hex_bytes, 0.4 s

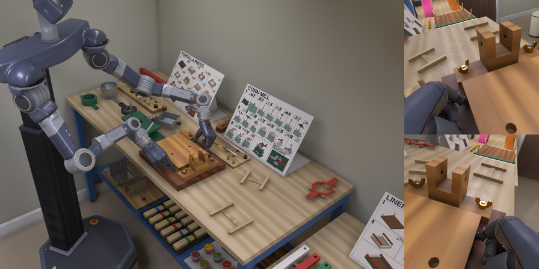R -147 1126 1494, 36 89 27, 61 0 -79, 70, tips 11 -13 122, 13 102 125, 6 43 75, -10 40 66, -22 39 60. L 2 1127 1608, -35 89 -28, -62 1 79, 71, tips 13 12 123, 13 -104 124, 7 -43 74, -10 -40 66, -21 -39 60. Base. Camera 1172, 1 54 84, 100 -1 0

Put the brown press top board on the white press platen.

7FE7E28058008008003D882180280880E8277F580080080080080080080080080080381E80480080080044180F80F7FD8097EE7F9800800800800800800800800800800800800
